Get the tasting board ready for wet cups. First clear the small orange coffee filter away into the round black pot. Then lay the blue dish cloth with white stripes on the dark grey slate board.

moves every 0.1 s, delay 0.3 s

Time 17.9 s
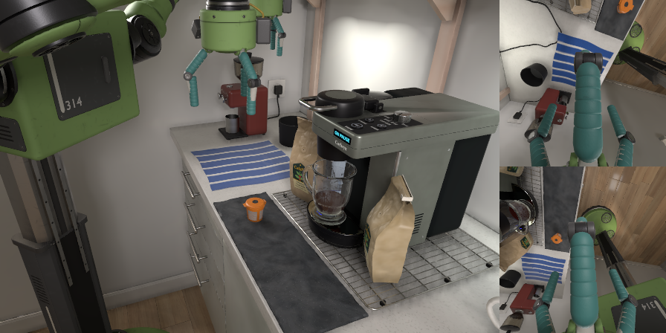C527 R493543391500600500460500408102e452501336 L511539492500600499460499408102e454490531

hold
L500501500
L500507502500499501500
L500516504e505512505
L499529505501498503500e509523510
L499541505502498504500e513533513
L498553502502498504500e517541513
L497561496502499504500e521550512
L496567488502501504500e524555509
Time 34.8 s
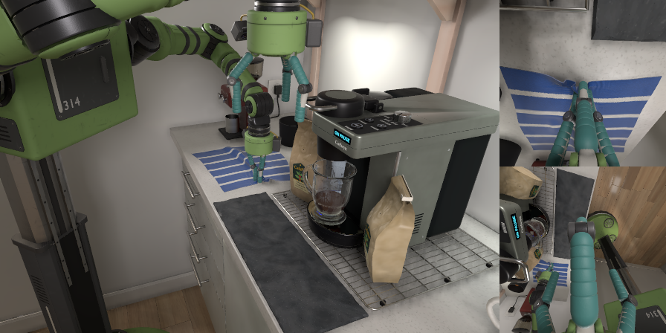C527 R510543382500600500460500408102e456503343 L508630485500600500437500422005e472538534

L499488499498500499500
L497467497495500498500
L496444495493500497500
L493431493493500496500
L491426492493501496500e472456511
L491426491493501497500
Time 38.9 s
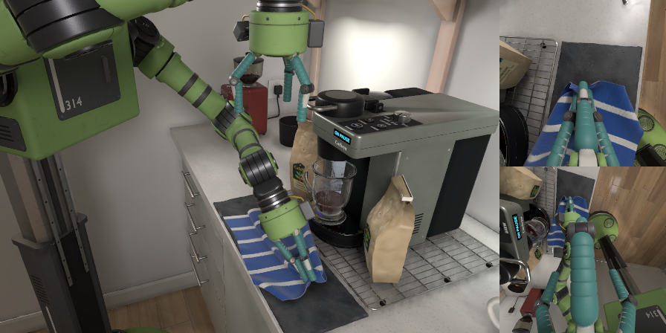C527 R511543383500600500460500408102e456503343 L530624378543578454440486421005e490579472

L497483503
L493469506500500500534e508490509
L488457508e510487510
L482451508500500500531e511486509
L476452506e509488505
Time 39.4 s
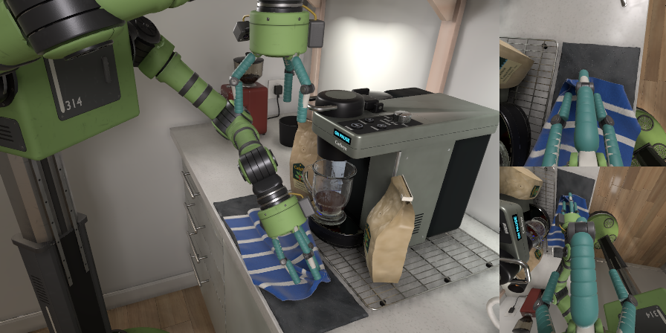C527 R511543383500600500460500408102e456503343 L529622378543578454440486421046e490579473

L472454503500500500526
L472461502
L476469501
L485481500
L493490500
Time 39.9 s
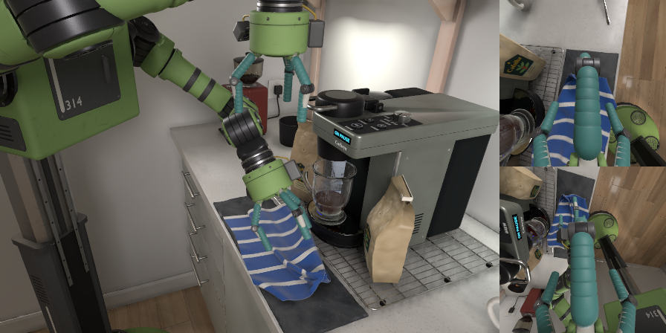C527 R511543383500600500460500408102e456503343 L521603381543578454440486421098e494574475

hold
hold
hold
hold
hold
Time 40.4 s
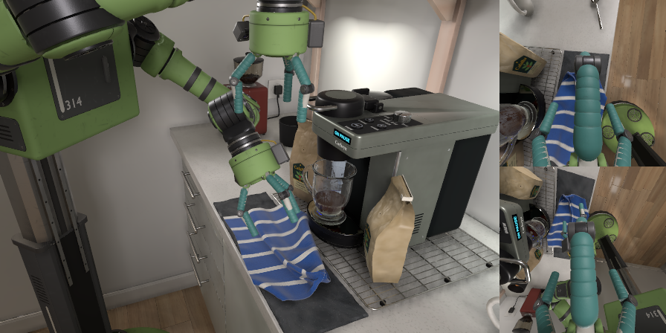C527 R511543383500600500460500408102e456503343 L516596381543578454440487421097e495573474

hold
hold
hold
hold
hold
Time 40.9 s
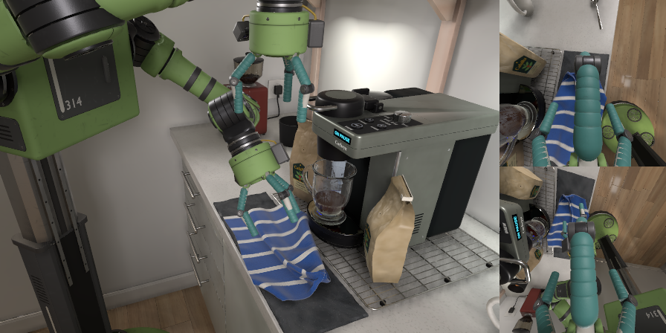C527 R511543383500600500460500408102e456503343 L516596381543578454440486421097e495573474

hold
hold
hold
hold
hold
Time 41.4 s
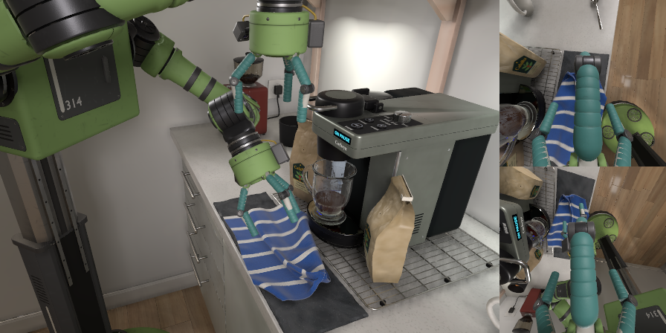C527 R511543383500600500460500408102e456503343 L516596381543578454440486421097e495573474

done
